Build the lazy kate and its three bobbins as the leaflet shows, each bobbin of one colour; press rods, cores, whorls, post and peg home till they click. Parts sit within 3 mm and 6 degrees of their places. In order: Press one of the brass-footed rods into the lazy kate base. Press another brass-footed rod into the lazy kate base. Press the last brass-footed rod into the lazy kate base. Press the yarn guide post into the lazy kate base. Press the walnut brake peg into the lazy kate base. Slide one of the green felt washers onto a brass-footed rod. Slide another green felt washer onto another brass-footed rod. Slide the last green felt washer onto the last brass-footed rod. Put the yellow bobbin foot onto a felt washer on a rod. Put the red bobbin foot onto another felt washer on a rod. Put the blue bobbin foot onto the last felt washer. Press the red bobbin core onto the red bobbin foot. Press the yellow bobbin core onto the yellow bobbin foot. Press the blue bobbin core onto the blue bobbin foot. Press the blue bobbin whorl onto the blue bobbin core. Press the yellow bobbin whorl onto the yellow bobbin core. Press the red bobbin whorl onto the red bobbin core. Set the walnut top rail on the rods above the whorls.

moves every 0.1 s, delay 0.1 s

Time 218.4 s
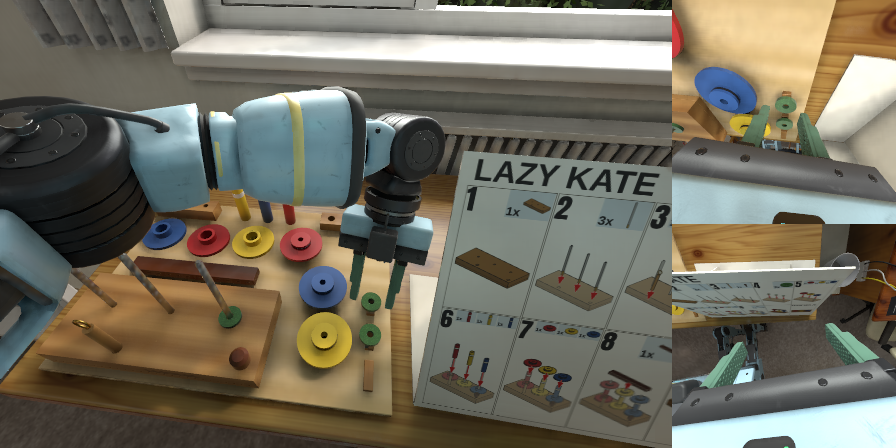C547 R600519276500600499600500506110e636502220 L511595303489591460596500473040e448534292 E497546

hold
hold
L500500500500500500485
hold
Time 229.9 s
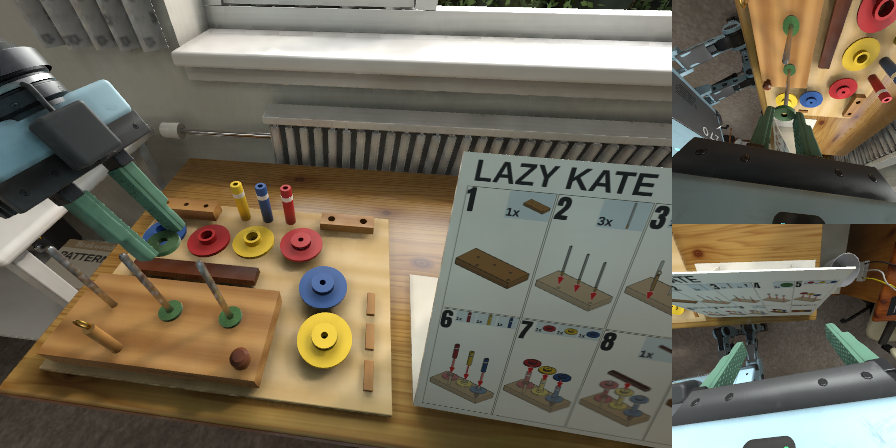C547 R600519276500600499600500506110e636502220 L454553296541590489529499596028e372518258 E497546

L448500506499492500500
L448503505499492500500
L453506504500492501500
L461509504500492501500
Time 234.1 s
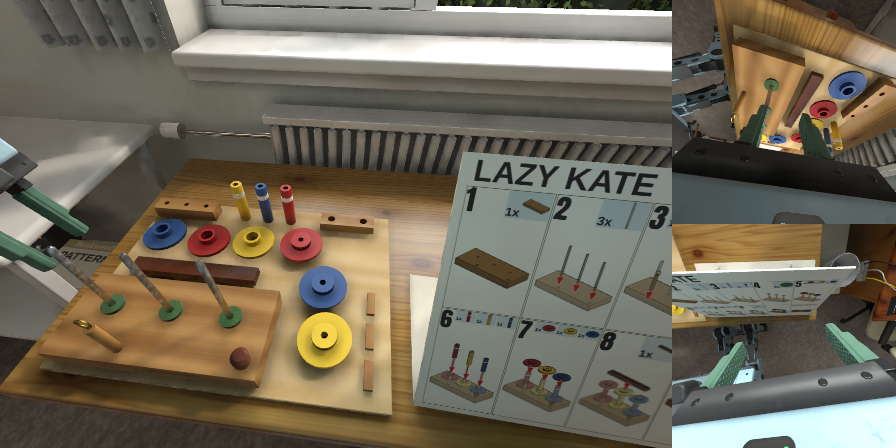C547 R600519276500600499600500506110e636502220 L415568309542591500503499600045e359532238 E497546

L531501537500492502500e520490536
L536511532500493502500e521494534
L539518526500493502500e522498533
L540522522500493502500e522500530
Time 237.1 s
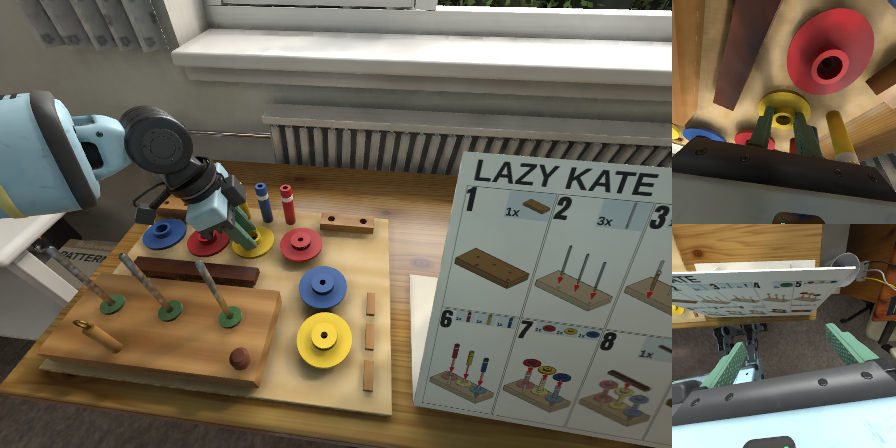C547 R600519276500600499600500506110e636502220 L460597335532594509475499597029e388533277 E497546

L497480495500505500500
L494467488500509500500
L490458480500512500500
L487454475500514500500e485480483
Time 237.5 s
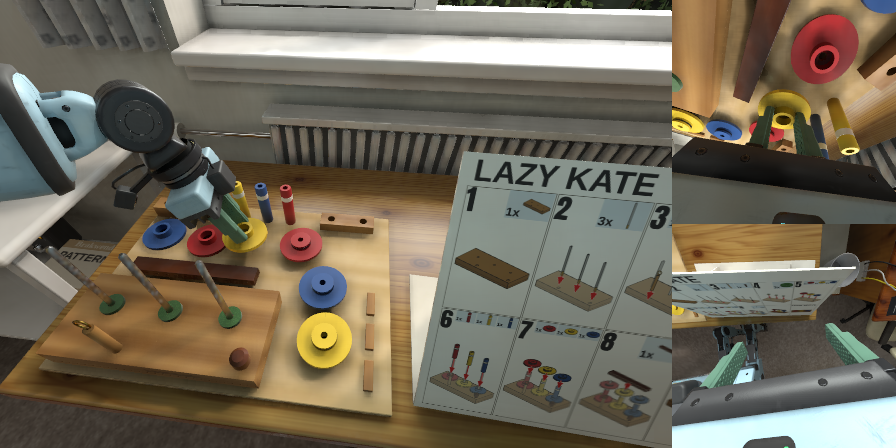C547 R600519276500600499600500506110e636502220 L458586331533594506485499599029e385530275 E497546

L486454473499514500500
L485455472499513500500
L485457470500514500500
L484457469500515500500
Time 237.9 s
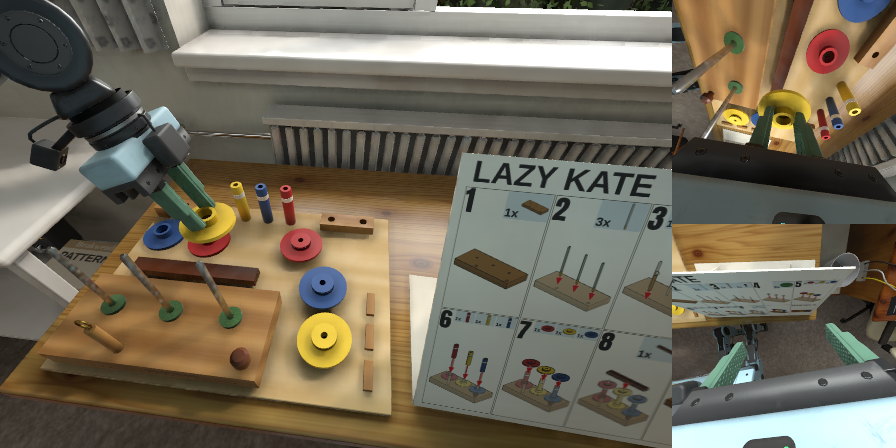C547 R600520276500600499600500506110e636502220 L452567319534594500505498600029e379523267 E497546

L483460467499515501500
L482465465499516500500e488490481
L482474465499517500500e487495481
L485495473499516500500e489502486
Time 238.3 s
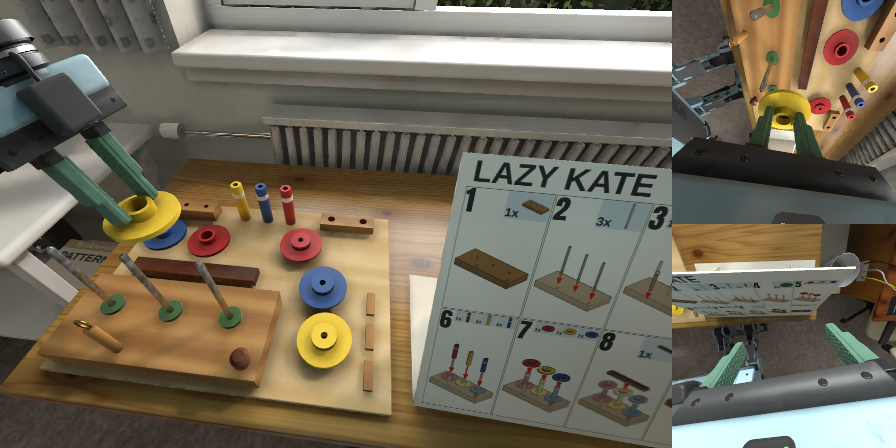C547 R600519276500600499600500506110e636502220 L445550304532594492528498596029e373518258 E497546

L490515482499513500500
L495518491499508500500
L498511497
L500505500
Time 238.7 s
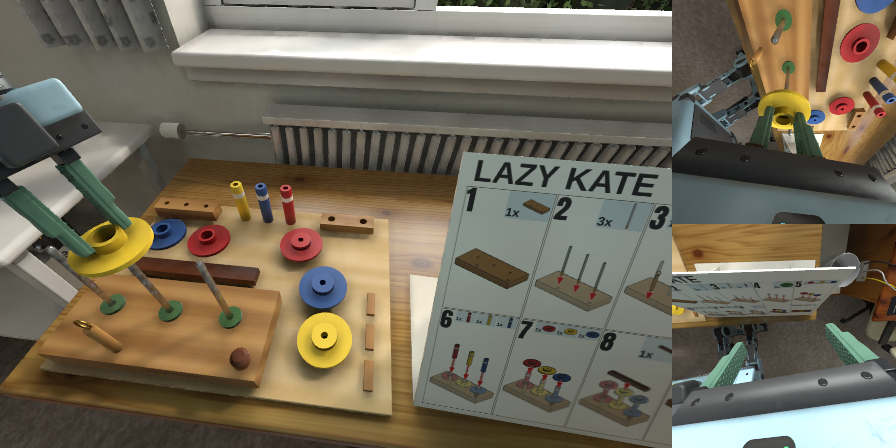C547 R600519276500600499600500506110e636502220 L441554297530594487543499590029e369520254 E497546

hold
hold
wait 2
L500503500
L500506500
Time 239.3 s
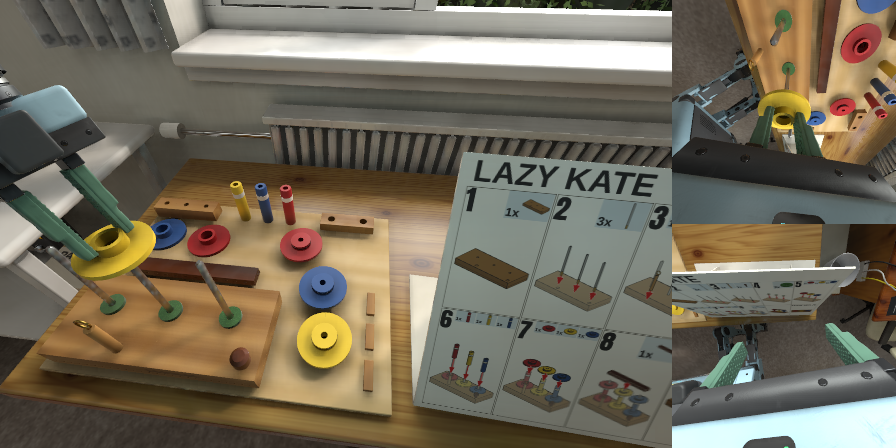C547 R600519276500600499600500506110e636502220 L441555297530594487543499590029e369521254 E497546

L500508500
L500508500
L500513500
L500519500
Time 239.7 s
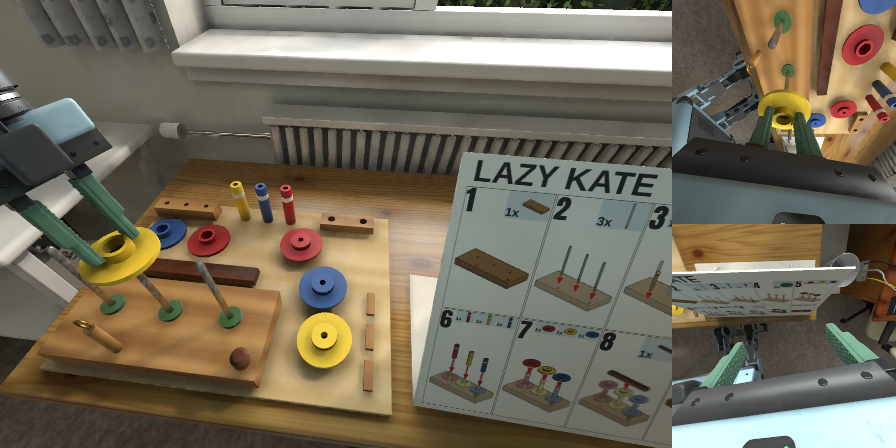C547 R600519276500600499600500506110e636502220 L441558297530594487543499590029e368522254 E497546

L500527500
L500534500
L500539500501500500500e497513499
L500539500e497512499
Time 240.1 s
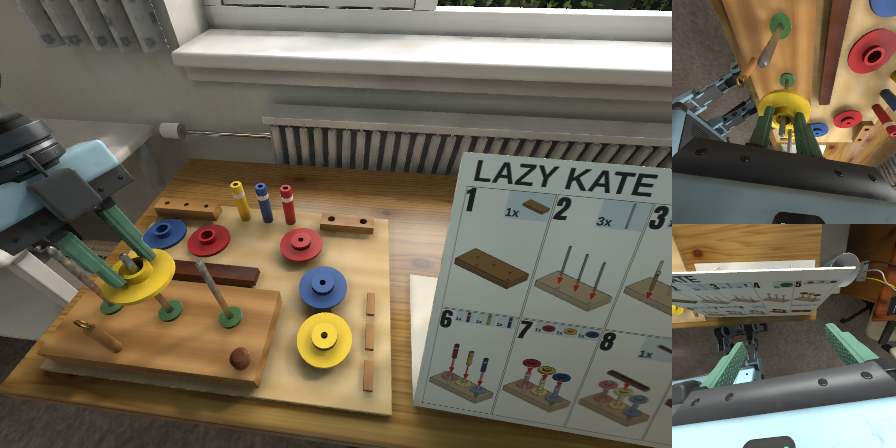C547 R600519276500600499600500506110e636502220 L441570297530594486543499590029e367527254 E497546

L500534500e498510499
L500528500
L500519500
L500512500
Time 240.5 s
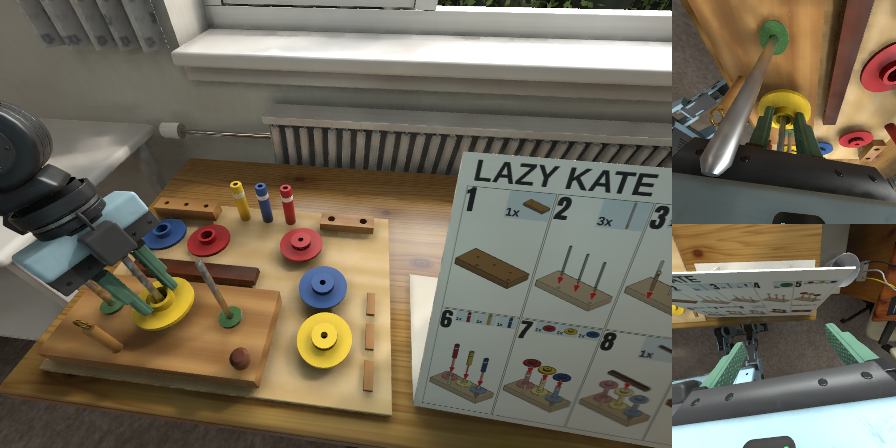C547 R600519276500600499600500506110e636502220 L441585297530594487543498590029e366532254 E497546

L500505500
hold
hold
L500501500500500500515
hold
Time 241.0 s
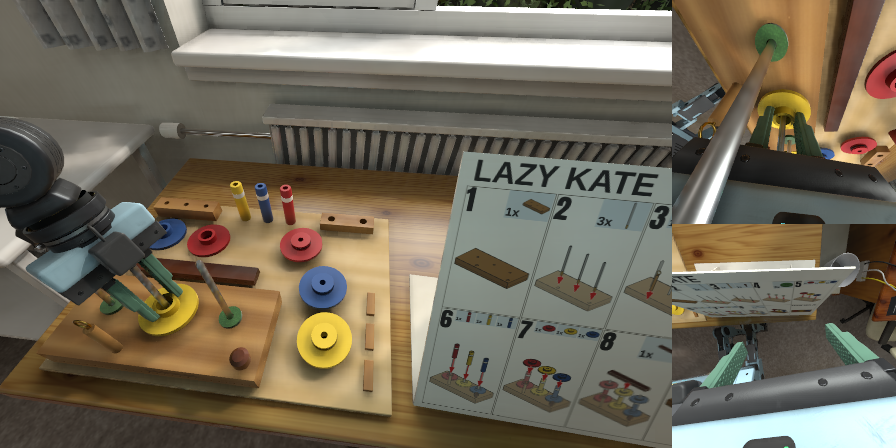C547 R600519276500600499600500506110e636502220 L441588297530594487543498590029e366533254 E497546

hold
hold
L499495500
L497486502
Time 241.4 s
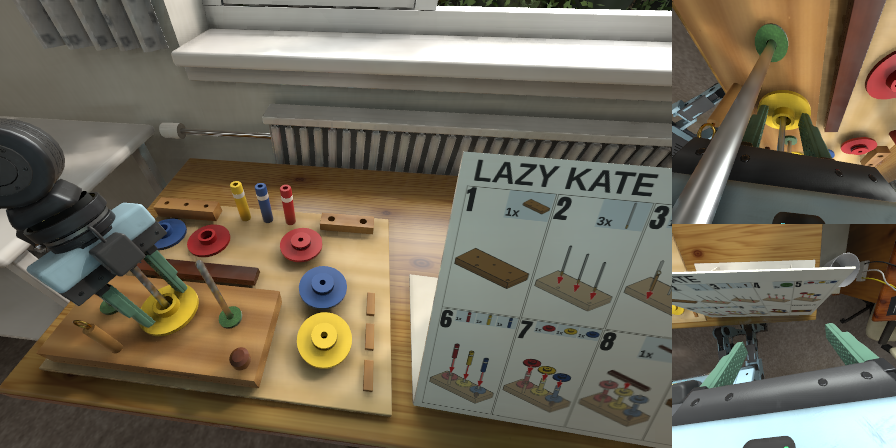C547 R600519276500600499600500506110e636502220 L441588297530594487543498590044e366533254 E497546

L493476507500501500500
L490467515500502500500
L490468527499503500500
L493479539499505500500e518488522
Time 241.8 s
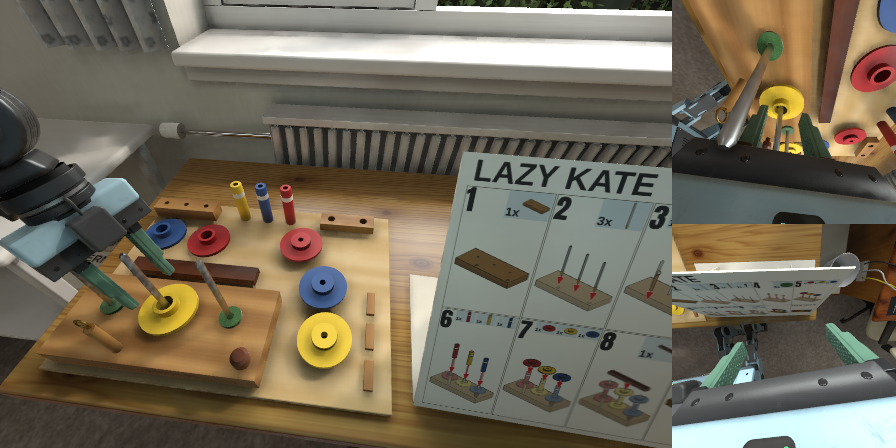C547 R600519276500600499600500506110e636502220 L438578301530594487544498590044e367530254 E497546

L498495545500506500500
L502510547500505501500
L505523544500505501500
L506531541501505500500
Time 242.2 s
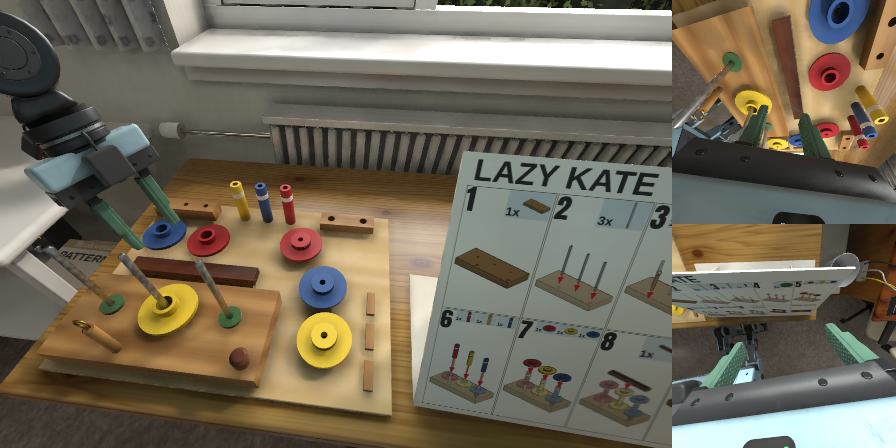C547 R600519276500600499600500506110e636502220 L437574319529594484551499586044e376528265 E497546

L506533534501504500500
L505531525501504500500
L504525516501503500500
L502516507e507505506
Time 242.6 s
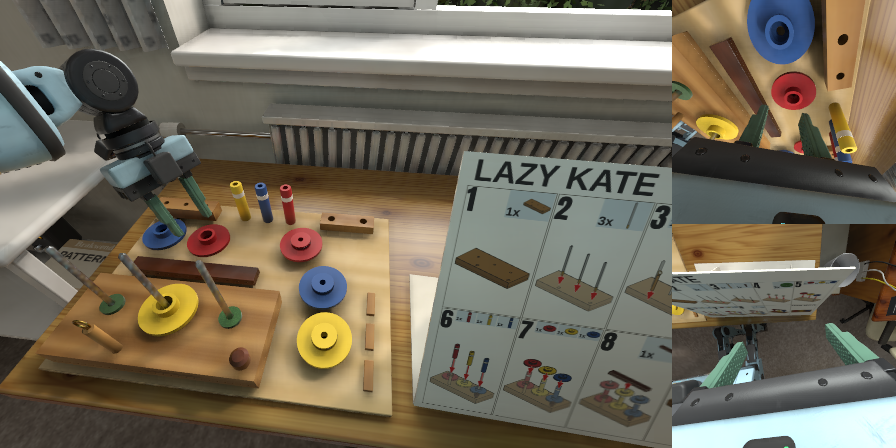C547 R600519276500600499600500506110e636502220 L439587334528594482557499582044e387534276 E497546

L500507502e502500502
Le499499499
L500501500
hold
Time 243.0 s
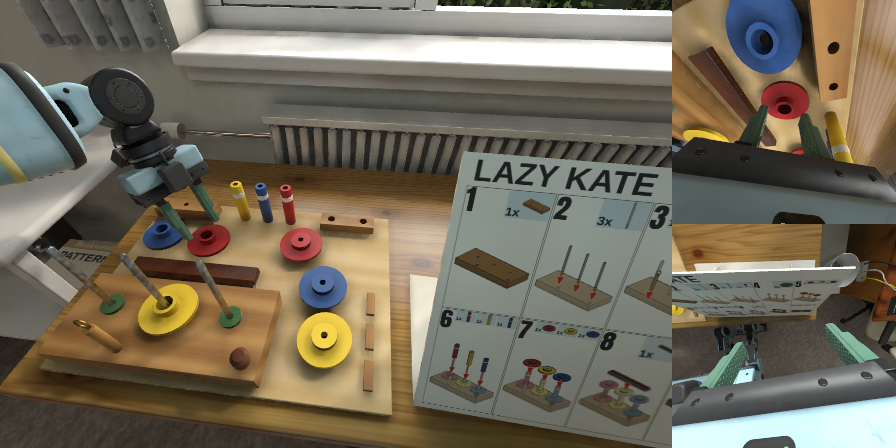C547 R600519276500600499600500506110e636502220 L439592336528595482558498581044e388536278 E497546

hold
hold
L500505500
L500511500
